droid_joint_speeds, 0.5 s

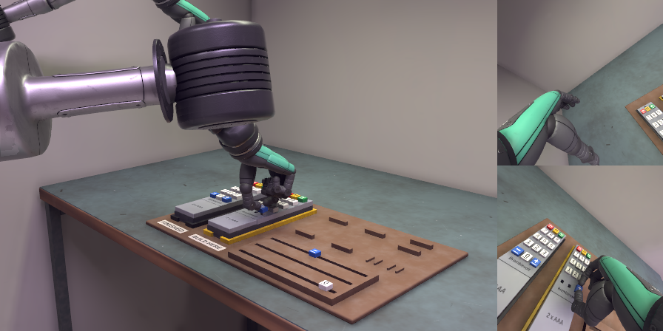R joints 111 43 -111 98 59 -58 71, 617 -148 42, 0 1 -100, 100 -4 0, 3, tips 17 33 107, 18 57 109, 7 45 64, -10 42 58, -22 41 53. L joints 116 24 -80 61 71 -80 37, 701 126 280, 0 0 -100, -100 0 0, 96, tips 15 12 123, 21 -106 124, 4 -106 125, -13 -107 122, -28 -104 102. Torso joints 180. Base. Camera -55 -800 378, 67 69 -26, 71 -70 -1

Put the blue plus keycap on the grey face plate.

[-0.01, 0.00, 0.00, -0.01, -0.01, 0.01, 0.01, 0.96, 0.000, -0.011, 0.005, -0.002, 0.012, 0.007, 0.000, 0.000, 0.000, 0.000, 0.000, 0.000, 0.000, 0.000, 0.000, 0.00, 0.00, 0.00, 0.00, 0.00, 0.00, 0.00, 0.00, 0.000, 0.000, 0.000, 0.000, 0.000, 0.000, 0.000, 0.000, 0.000, 0.000, 0.000, 0.000, 0.000, 0.000, 0.000, 0.000, 0.000, 0.000, 0.000]
